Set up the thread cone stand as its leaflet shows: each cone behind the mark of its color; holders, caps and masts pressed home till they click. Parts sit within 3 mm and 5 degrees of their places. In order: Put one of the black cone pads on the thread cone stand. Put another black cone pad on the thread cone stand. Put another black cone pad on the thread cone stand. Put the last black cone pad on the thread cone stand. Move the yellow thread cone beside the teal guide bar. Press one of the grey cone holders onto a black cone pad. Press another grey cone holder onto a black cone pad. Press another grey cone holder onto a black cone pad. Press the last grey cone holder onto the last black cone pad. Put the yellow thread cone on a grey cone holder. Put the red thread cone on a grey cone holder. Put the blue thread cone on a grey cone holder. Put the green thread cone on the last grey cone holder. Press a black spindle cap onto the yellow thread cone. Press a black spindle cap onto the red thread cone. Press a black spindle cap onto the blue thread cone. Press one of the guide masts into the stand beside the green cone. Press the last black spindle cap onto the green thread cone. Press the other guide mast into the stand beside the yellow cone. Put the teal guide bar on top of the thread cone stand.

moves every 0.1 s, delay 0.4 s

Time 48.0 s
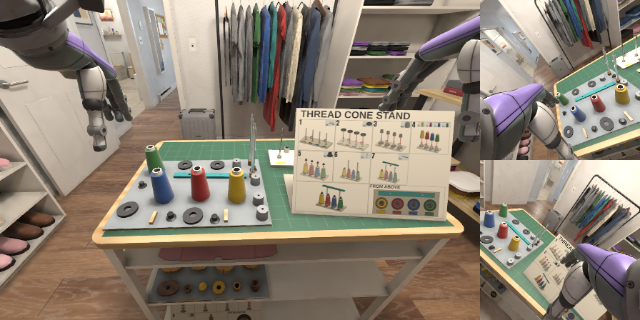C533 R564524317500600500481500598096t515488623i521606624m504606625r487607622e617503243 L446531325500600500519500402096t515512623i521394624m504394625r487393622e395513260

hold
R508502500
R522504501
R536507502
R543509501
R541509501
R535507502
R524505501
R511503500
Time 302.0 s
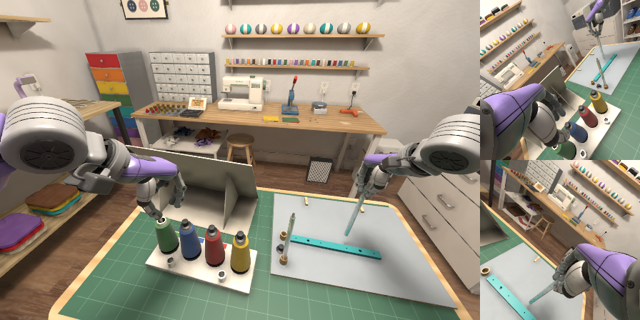C533 R578582342502600503504497600002t515540624i524556625m506556625r490543555e622535255 L466575323500600499439499420025t515474624i524434626m506433625r490460566e391527263

L545525520501514500500e541515529
L546526520501514500500e545516527
L545527519501513500500e546519523
L544528518501512500500e546522518
L542530516501512500500e548524514
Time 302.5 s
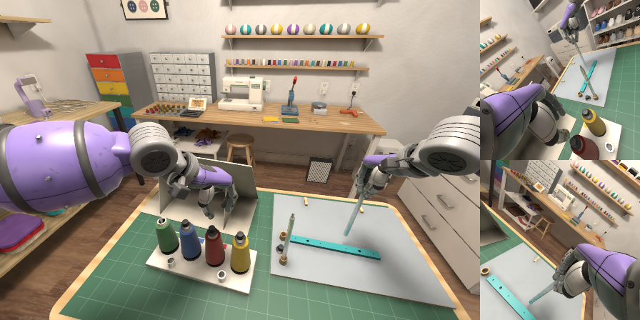C533 R578583342502600503504497600002t515540624i524556625m506556625r490543555e621535255 L488588332500600499422500438026t515474624i524433625m506433625r490460566e406535277

L542535513501511500500e551527510
L539537510501510500500e550527505
L533539504501509500500e543526500
L524536500501507500500e533523497
L514530496501505500500e520518496
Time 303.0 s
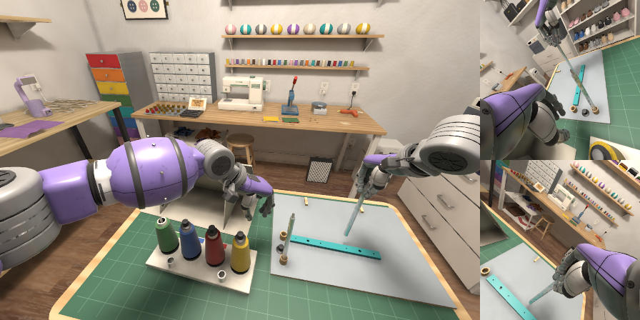C533 R578582342502600503504497600002t515540624i524556625m506556625r490543555e621535255 L512603341500600499409499458026t515474624i524433625m506433625r490460566e431545289

L507523495
L502512497
hold
hold
L500500500
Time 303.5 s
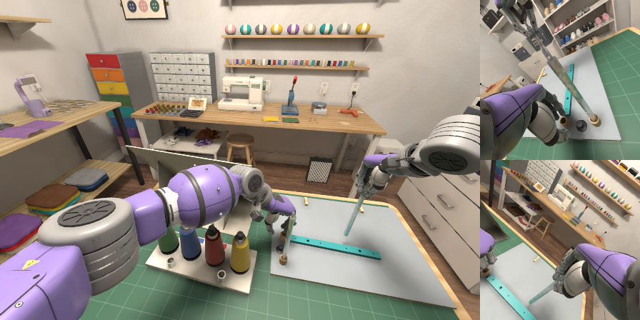C533 R578582342502600503504497600002t515540624i524556625m506556625r490543555e621535255 L528622342500600500404499473026t515474624i524433625m506433625r490460566e452559288

hold
hold
L501505495
L502511490
L502516490
L502516493500501499500t500498500i500502500m500503500
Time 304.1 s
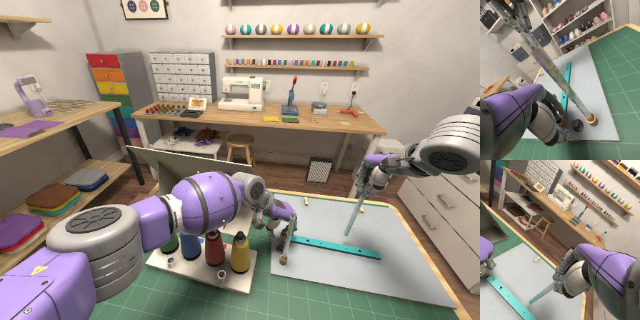C533 R578582342502600503504497600002t515540624i524556625m506556625r490543555e621535255 L528624342500600500404500473026t515474624i524433625m506433625r490460566e452559288

L501515496t500496500i500504500m500505500
L500511498500500500500t499496500m500505500
L500506500t499496500i500504500m500505500
Lt500496500i500504500m500505500
Lt500496500i500504500m500505500
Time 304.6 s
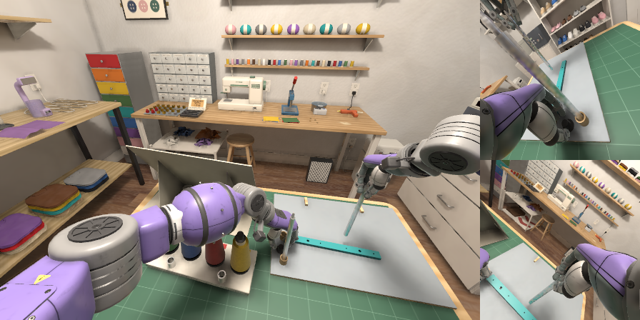C533 R578582342502600503504497600002t515540624i524556625m506556625r490543555e621535255 L529631338500600500404500474024t516473624i524434625m506434625r490460566e452563287

L500500500t500496500i500504500m500505500
Lt500501500i500505500m500505500
Lt500497499i500501500m500501499
L500501500t501492498i499502499m500502498r501499498
Lt501489497m500502498r501500497
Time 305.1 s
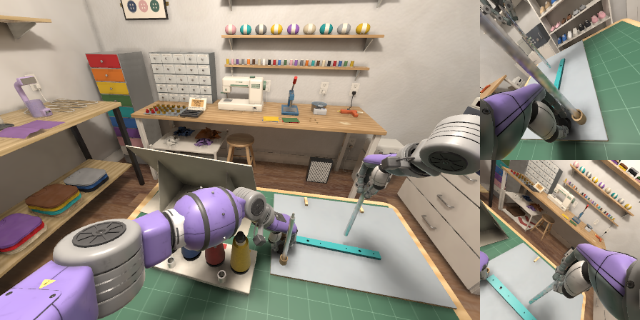C533 R578582342502600503504497600002t515540624i524556625m506556625r490543555e621535255 L529633338500600500404500473011t515467625i524440625m506442626r490460566e453564286

Lt501490497i499504498m500504498r500500497
Lr500500497
L500499500r500500497
L498490502r500500497
L494479505
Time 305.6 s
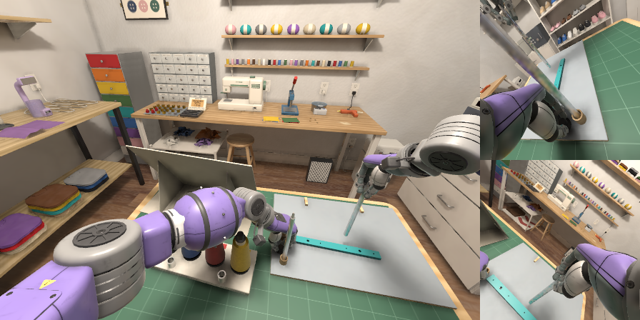C533 R578582342502600503504497600002t515540624i524556625m506556625r490543555e621535255 L529633338500600500404500473009t515466624i524440625m506443625r490460563e453564286

Ri497491497m500494497 L484470505t500492498r500499497
L473465505
L462465504499499500500
L456466503r500499499
L454470501499499500500
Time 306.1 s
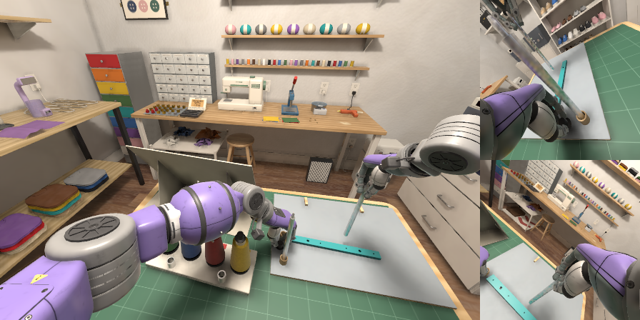C533 R578582342502600503504497600002t514540624i524556625m506556625r490543555e621535255 L526626339500600500404500473009t515466624i524440625m506443625r490459559e448561288

L452470500500498500500e458482492
L452473499r500499499e460483489
L451474500499498500500e463485487
L450475500499498500500e465488485
L450475499e468488484
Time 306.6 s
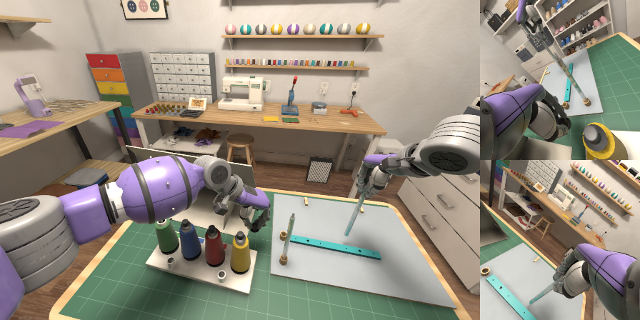C533 R578582342502600503504497600002t514539624i523556625m505556625r490543555e621535255 L504608340500600500404500471009t515466624i524440625m506443625r490458557e426552286

L450476499500499500500e470489483
L450478499499498500500e473490482
L448480499499498500500e474491481
L447482500e477492482
L450489499499499500500e481496483
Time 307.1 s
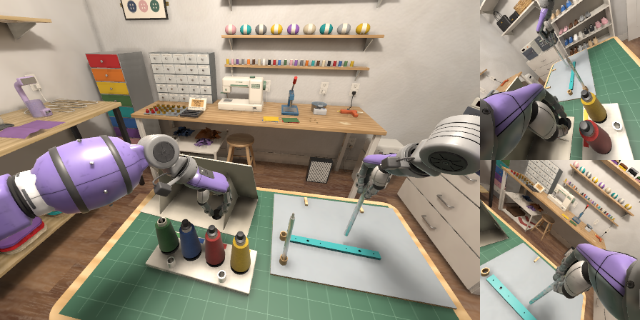C533 R578582342502600503504497600002t514539624i523556625m505556625r490543555e621535255 L477595340500600501405500469009t515466624i524440625m506443625r490457556e407545278

L456496499500498501500
L466507500
L477515500
L486519500499500500500
L494519500
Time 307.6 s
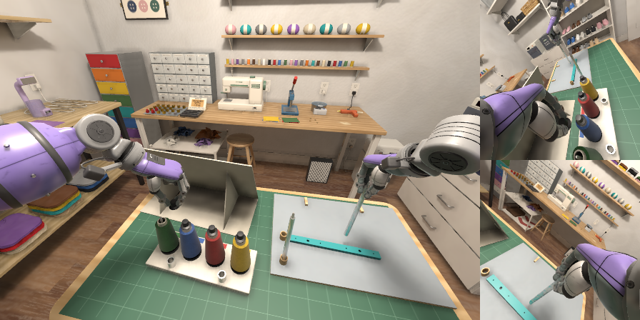C533 R578582342502600503504497600002t514539624i523556625m505556625r490543555e621535255 L451588340500600500406500465009t515466624i524440625m506443625r490457556e396542268

L499512500
hold
hold
hold
hold
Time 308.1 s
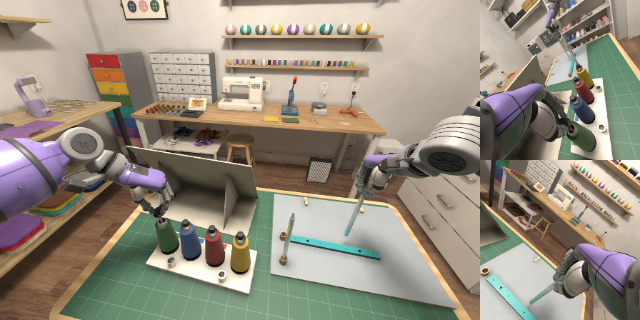C533 R578583342502600503504497600002t514539624i523556625m505556625r490543555e621535255 L444596340500600499406500465009t515466624i524440625m506443625r490457556e394546266

L499504500
L499507501501499500500
L499508501
L500508500
L500508500
L500507500
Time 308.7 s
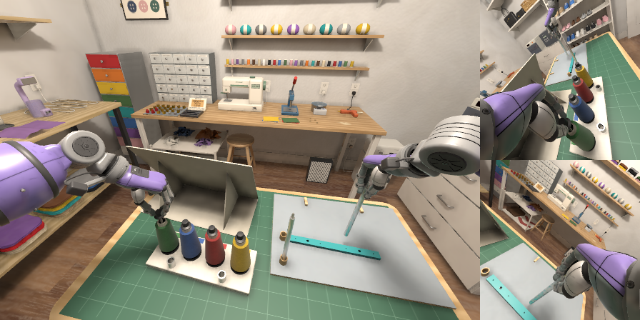C533 R578583342502600503504497600002t514539624i523556625m505556625r490543555e621535255 L444597340500600500406500465009t515466624i524440625m506443625r490457556e394547266

L500506500
L500506500
L500506500
L500508500
hold
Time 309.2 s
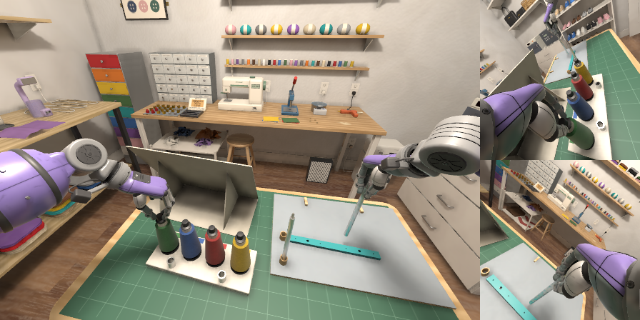C533 R578583342502600503504497600002t514539624i523556625m505556625r490543555e621535255 L444601340500600500407500464009t515466624i524440625m506443625r490457556e395549265

L500507499
Lt502491497m500502500
hold
L499505499
L500502499e499496501
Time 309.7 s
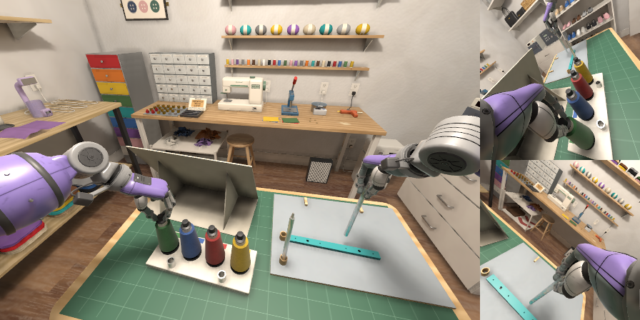C533 R578583342502600503504497600002t514539624i523556625m505556625r490543555e621535255 L444602340500600501407501464009t515466624i524441625m506444624r490457556e395550266

L500498499
hold
L500499499
hold
hold
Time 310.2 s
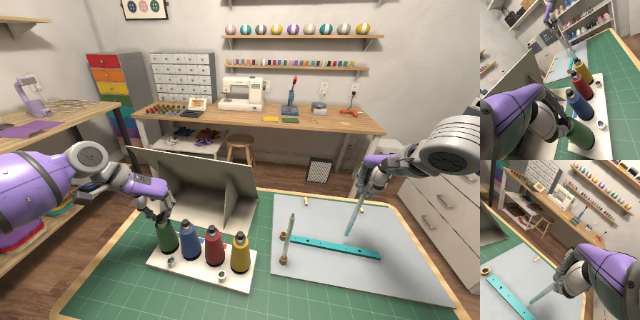C533 R578582342502600503504497600002t514539624i523556625m505556625r490543555e621535255 L444602340500600501407500464009t515466624i524441625m506444625r490457556e395548265

Lt501495499i500502500m500502500
L500500500t501500500i500501500m500501500
Lt500501500i500499500m500499500
Lt500502500i500498500m500498500
Lt500502500i500497500m500497500
Lt500503500i500497500m500497500
Lt500503500i500496500m500492500r500501504
Lt500503500r500501505
Lr500501505
L500498500r500501505
